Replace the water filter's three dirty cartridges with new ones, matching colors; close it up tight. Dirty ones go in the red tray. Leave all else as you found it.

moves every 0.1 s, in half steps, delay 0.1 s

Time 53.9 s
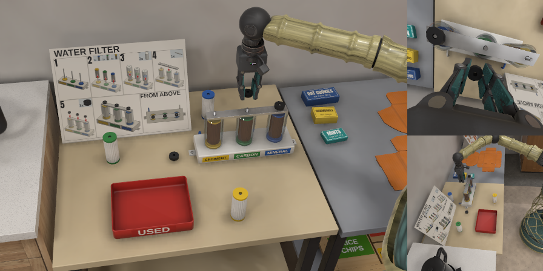C544 R538736546500600499400500498027e645681490

R503572568502588499500
R503582558503590501500
R502588549504590500500
R502592536504588498500
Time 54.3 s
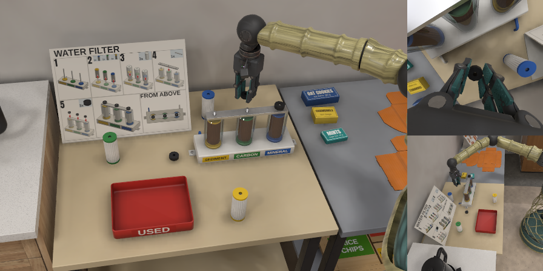C544 R538752561500600499420501560027e637684493

R500592526503584501500
R500582515503572501500
R501564506503554501500
R500542500503532501500
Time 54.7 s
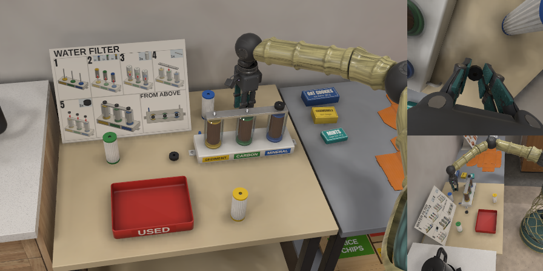C544 R539771567500600499470501595027e631689494

R501526497
R500512496500504500500
hold
hold
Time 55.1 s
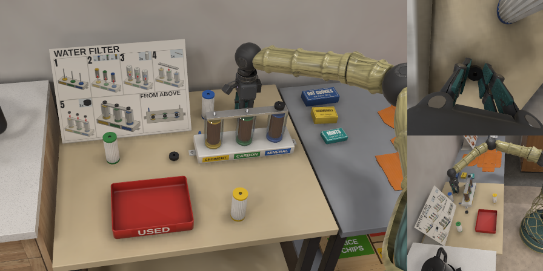C544 R539778568500600500485500599027e631691495

R500500500
hold
hold
hold
R499498498
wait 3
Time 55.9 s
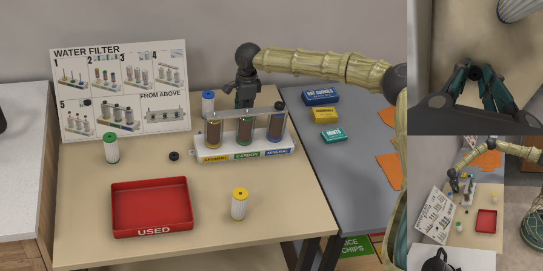C544 R539778568500600500485500599027e631691495

R499498498500500500519
hold
hold
hold
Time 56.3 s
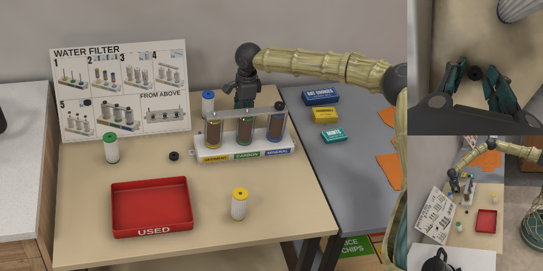C544 R539778568500600500485500599046e631691495

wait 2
R499472498
R497444499
R499424498
R499418498500502500500
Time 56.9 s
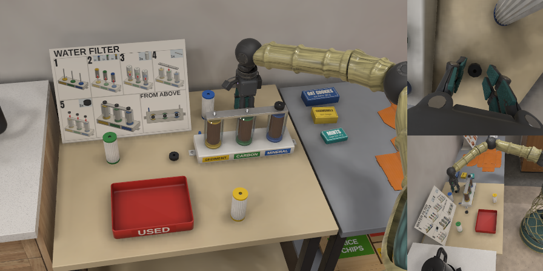C544 R539772568500600500485500599046e632689494

R500418496500516500500
R503420492499534498500
R510414483499552498500
R518408471500566500500
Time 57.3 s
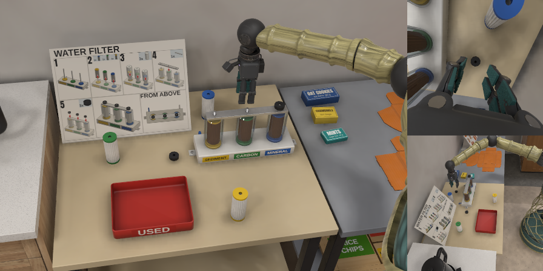C544 R539754567500600500498500600046e634683493

R531414452500574500500
R542428436499576498500
R550450424499574498500
R554468418499570498500
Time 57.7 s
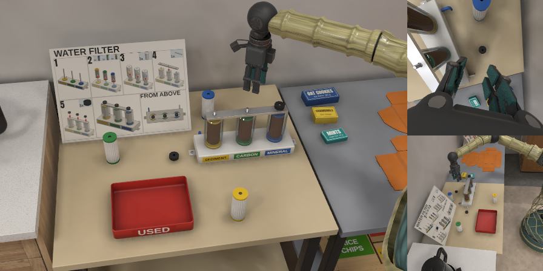C544 R546736557500600501549500587046e646677489

R557484415497562499500
R552492419497554499500
R540496437497540499500
R527498456497528499500
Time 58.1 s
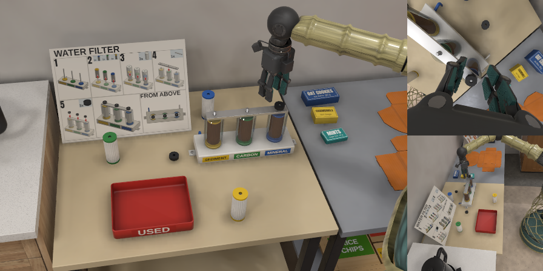C544 R559731538500600501586500552046e667684483

R514500477497514499500
hold
R499500498
hold
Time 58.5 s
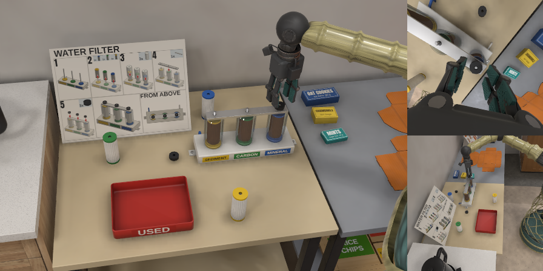C544 R562731534500600500590500544046e670686482

hold
hold
R499500498
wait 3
R502516499
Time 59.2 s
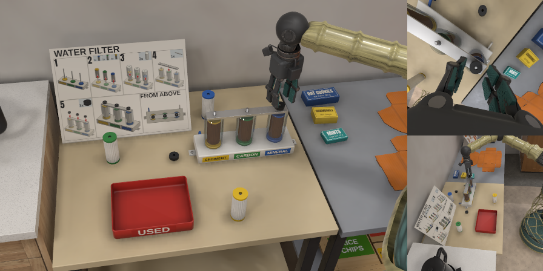C544 R562732534500600499590500544046e670686482

R502532499
R502534499
R500526500
R499514498
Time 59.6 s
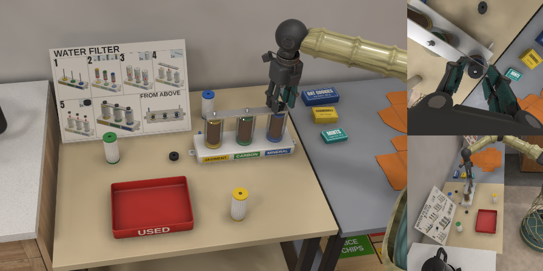C544 R562738534500600499590500544046e670687482

hold
hold
R499498498502500499471
hold
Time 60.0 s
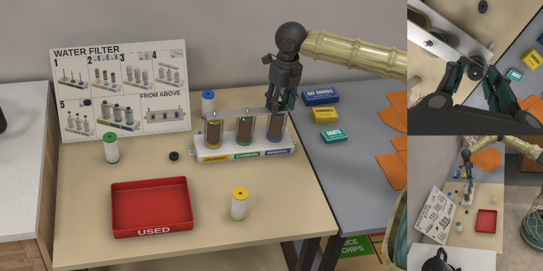C544 R562739534500600500590500544046e670688482

hold
hold
hold
hold
R500500500500478500500e501512502
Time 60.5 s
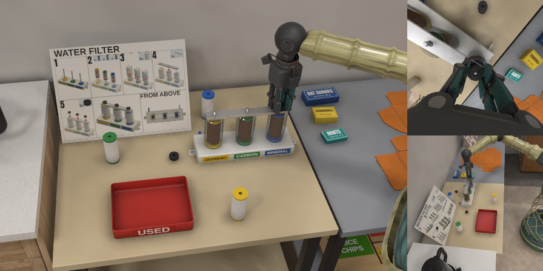C544 R562739534501600500590499544028e670687482

R500500500500450500500
R500500500501426502500
R500500500499408503500
R499500498498402501500
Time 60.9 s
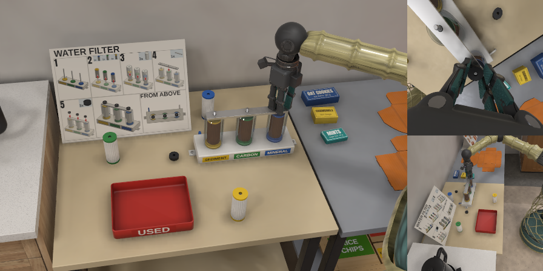C544 R562739534500600501564499577028e670689482

R499500498498400501500
R499500498498410501500
R499500498498424501510
R498500496498450501505
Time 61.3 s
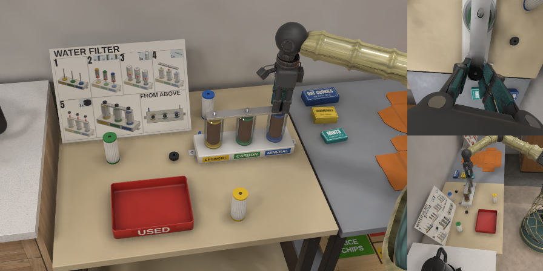C544 R562739535500600501499499600028e671689482

R498500496498478501500
hold
hold
R485498491
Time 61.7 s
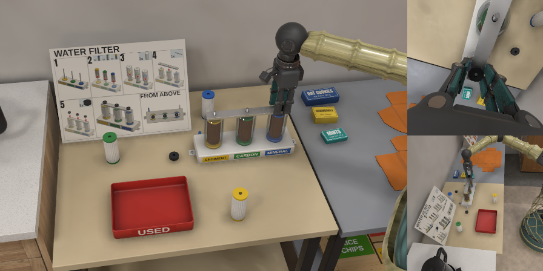C544 R562739534500600500482500598033e671689482

R464498483
R461498486
R475498502
R500496511
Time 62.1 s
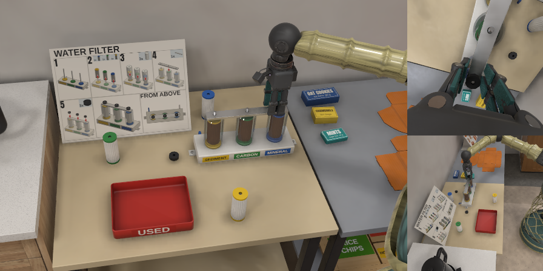C544 R557739534500600500483500598034e666686484

R529496512
R548496514
R556498515
R545502504
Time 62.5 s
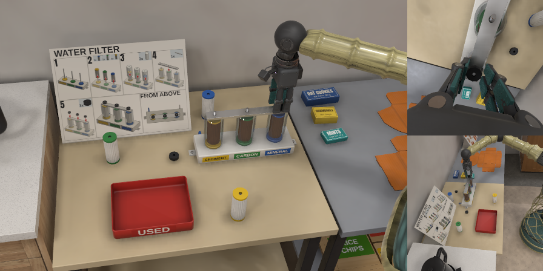C544 R563738535500600500483500598034e670689482

R525504487
R493502479
R465498478
R447498477
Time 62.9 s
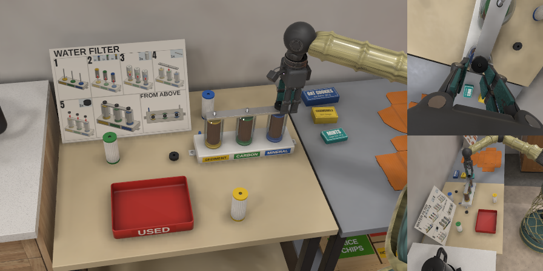C544 R566739535499600500484500599034e673690481

R436496473
R447494483
R466492502
R496492511
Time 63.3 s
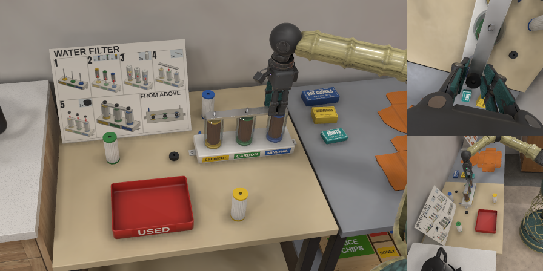C544 R557739534500600500483500599033e666685483

R528496510
R549496514
R559500516
R549508507
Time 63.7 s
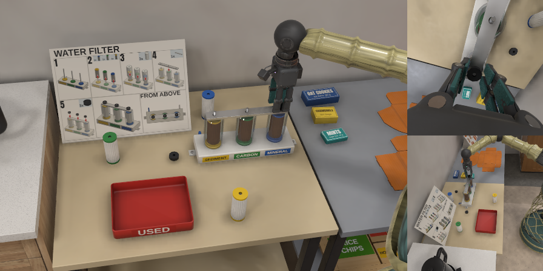C544 R564737535500600501483499599033e672689481

R533512495
R503510486
R469506478
R446502475
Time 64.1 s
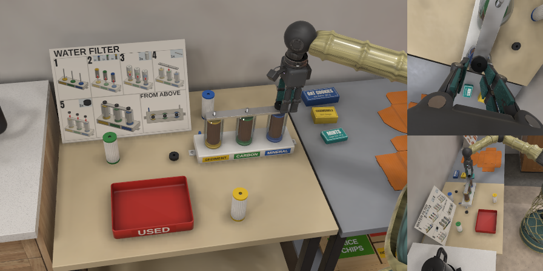C544 R565739535498600501484499599034e673690481

R437498475
R445494482
R465492500
R497492508
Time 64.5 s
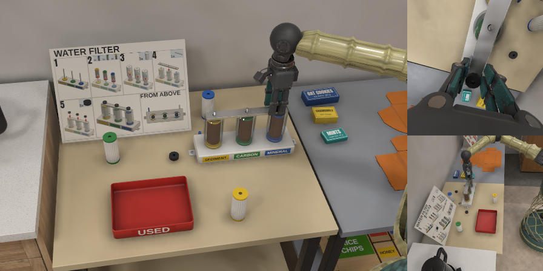C544 R557739534500600500483500599034e665684484

R526494510
R548496514
R557500517
R550508509
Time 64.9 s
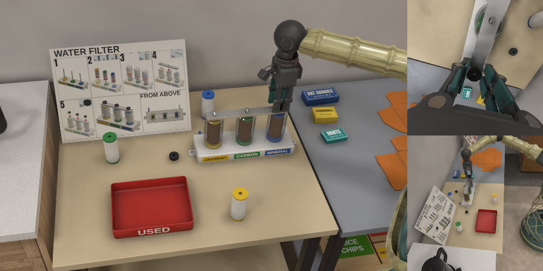C544 R562737535500600500483500599033e669687482

R533512495
R503510486
R470504480
R447498477
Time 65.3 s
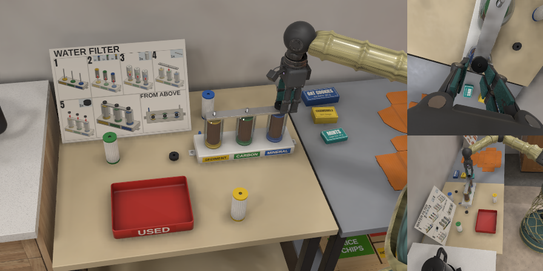C544 R566739535499600500483500599034e673690481

R434494474e460480517
R445492482e467488514
R465492500
R495492509
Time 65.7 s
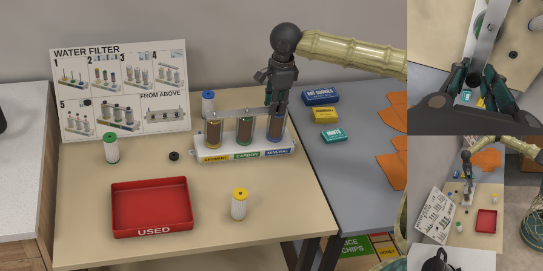C544 R557739534500600500483500599034e665685484

R526494510
R548496514
R559500516
R550506509
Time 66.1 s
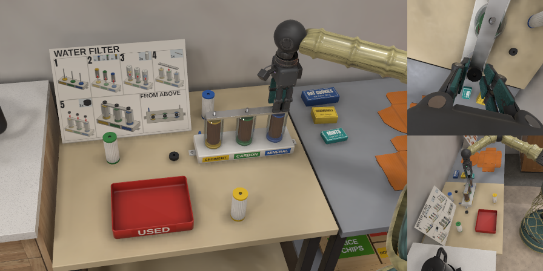C544 R562737535500600501483499599033e669688482

R533512495
R505512487
R472506480
R448502475
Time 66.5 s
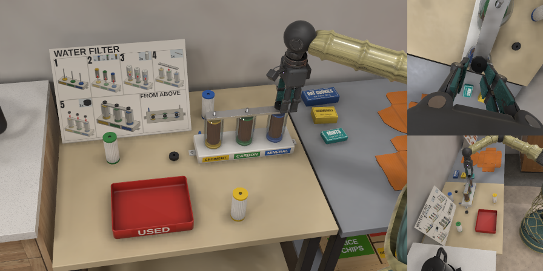C544 R566738535499600501483499599034e675692480

R437498475
R448494475
R467492479
hold
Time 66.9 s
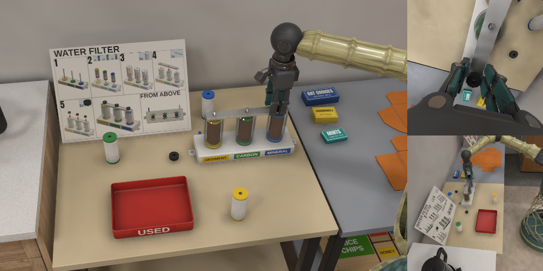C544 R558739533500600500483500599034e666685484

hold
hold
hold
R494492501
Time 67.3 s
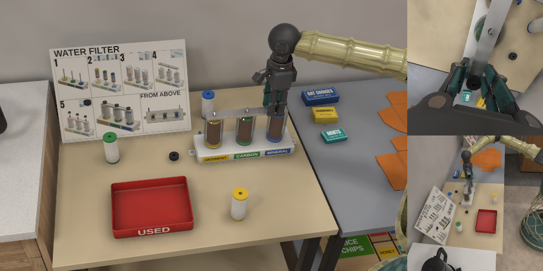C544 R557739533500600500483500598035e665685484

R495492513
R513494514
R538500512
R555502516
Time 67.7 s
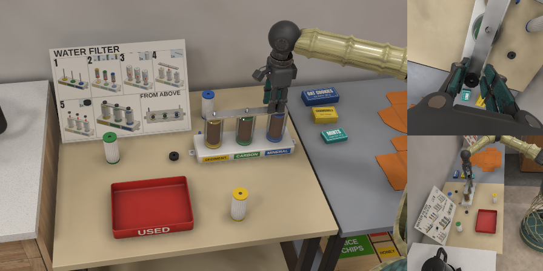C544 R558738534500600500483500598034e665684484

R559504516
R544512505
R523512492
R496512485
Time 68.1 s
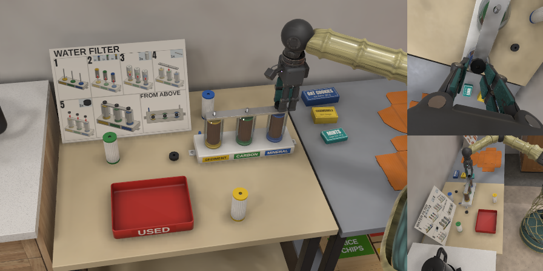C544 R566737535499600501483499599035e675691480

R465508478
R443504474
R438498477
R453494492
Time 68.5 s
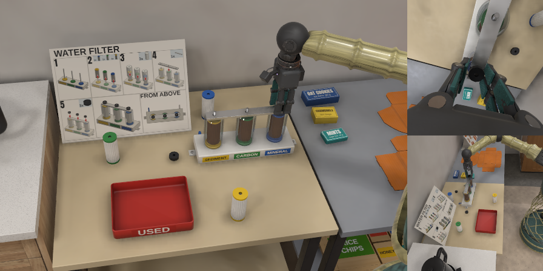C544 R561739534499600500483500599034e670688482

R476492506
R508494509
R534494509
R554496514
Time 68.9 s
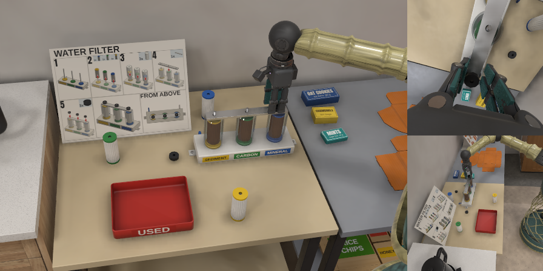C544 R558738535500600500483500599034e666685484

R559498516
R542508502
R519512489
R488510483
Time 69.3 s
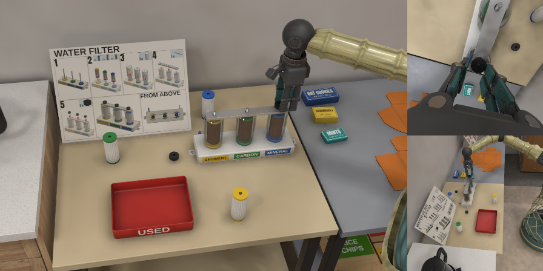C544 R567738535499600501483499599035e675691480

R461504480
R442500477
R437496475
R454492489
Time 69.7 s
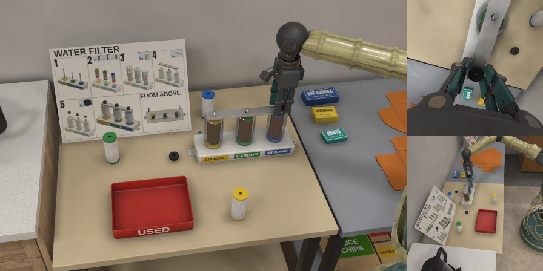C544 R561739534499600500483500599034e670687482

R476492504
R508494509
R535494511
R551496513
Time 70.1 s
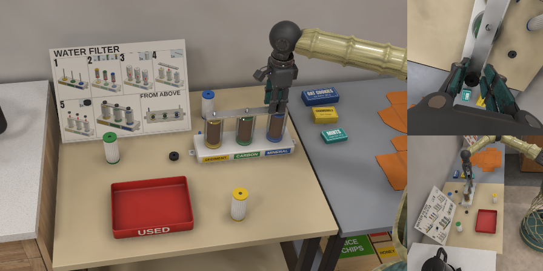C544 R559738535500600500483500599034e666684483

R556500513
R542508502
R520510491
R491510484
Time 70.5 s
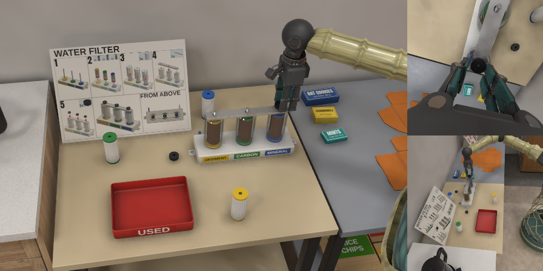C544 R566737535499600501483499599035e674691480

R463504479
R447500477
R440498476
R452494490e469492513
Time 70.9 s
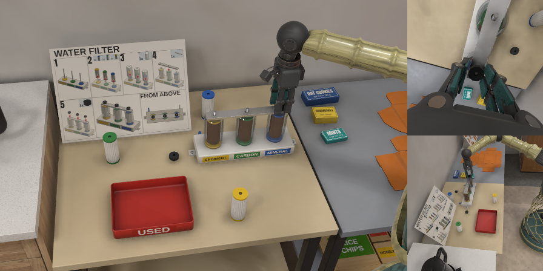C544 R561739534499600500483500599034e670687482

R473492503e485502506
R504494505
R523494503
R527496502
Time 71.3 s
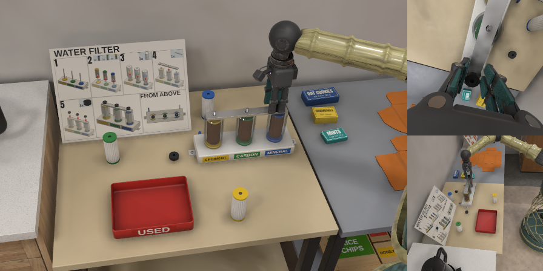C544 R559737534500600500483500599033e667686483

R522504499
R516508502500500500482
hold
R512506502497502499500
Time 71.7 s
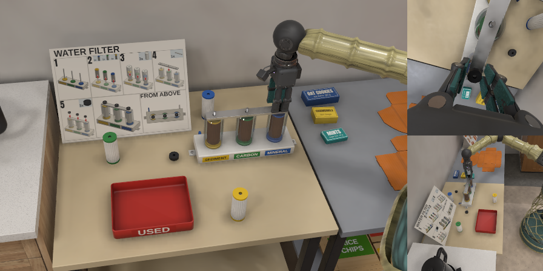C544 R560737534499600502482498598031e670688482

hold
R512506497497494497500
R513506499497462497500
R513506499497432497500
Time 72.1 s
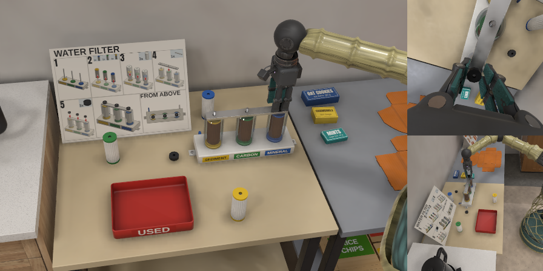C544 R560737534499600501477499597031e670688482

R513502499498436496500
R512500502498456496500
R510498502498476496500
hold
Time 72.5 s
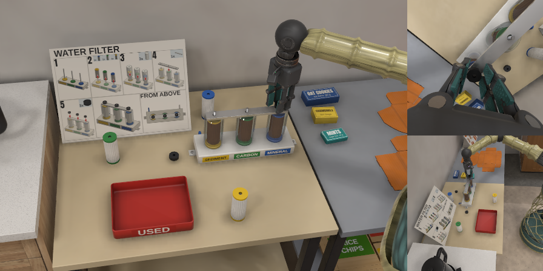C544 R560737534498600500440499580031e671689482

hold
R510498502500462496500
R510498502501422497500
R509498505503406497500
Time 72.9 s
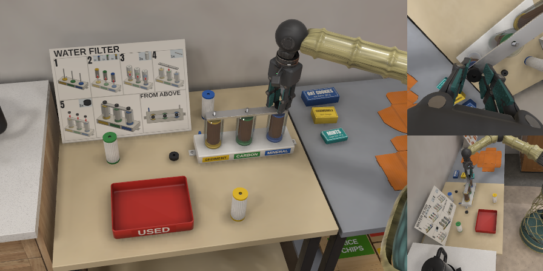C544 R561737533498600499424499565031e671689482

R507498506503402497500
R505498507504400498500
R503498507504400498500
R503498507504410498500
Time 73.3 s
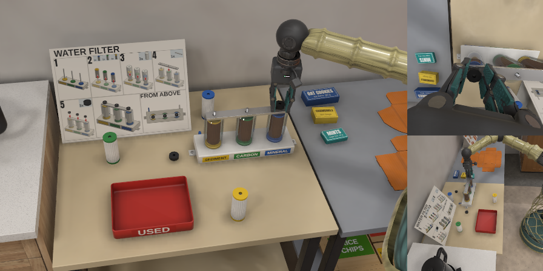C544 R562737533500600499401499487031e671689482

R499498507503424501500
R497498508503448501500
hold
hold
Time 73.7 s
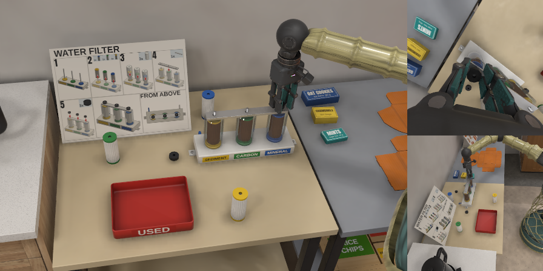C544 R563737533500600498413499451031e671689482

R493498505503500501510
R493500505503500501509
R493500505503506501500
R498502501502538499500
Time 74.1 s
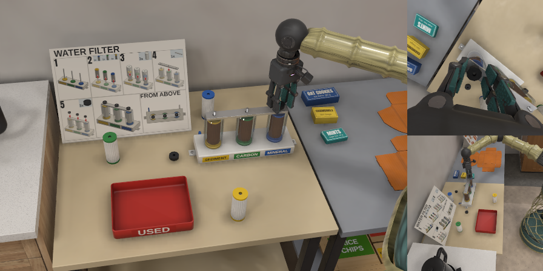C544 R561737534500600499412500452040e670688482

R501500497502574499500
R501500497502592499500e503510501
R499502498502598499500
R500504500500600500500
